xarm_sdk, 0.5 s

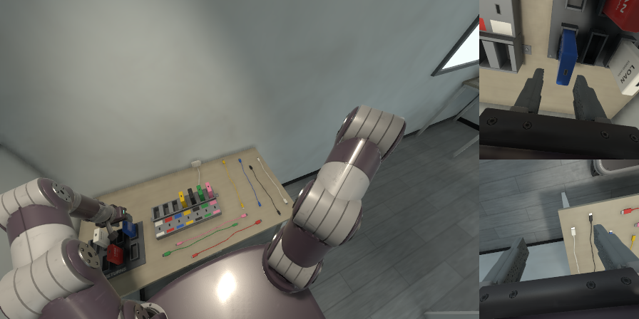R 238 -498 267, 0 0 -100, 0 100 0, 94. L 510 324 136, 23 -1 -97, 1 100 -1, 44. Base. Camera 14 -30 917, 61 -26 -75, -39 -92 0
right.set_servo_cartesian([238.5, -497.9, 266.5, 179.9, -0.1, -180.0])
right.set_gripper_position(850)
left.set_servo_cartesian([510.1, 324.3, 135.6, -179.4, 13.5, 179.7])
left.set_gripper_position(396)
base.move(0.0, 0.0, 0.0)

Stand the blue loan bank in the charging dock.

right.set_servo_cartesian([238.7, -499.1, 266.1, 179.9, -0.1, -180.0])
left.set_servo_cartesian([509.8, 328.4, 135.1, -179.8, 13.5, 179.7])
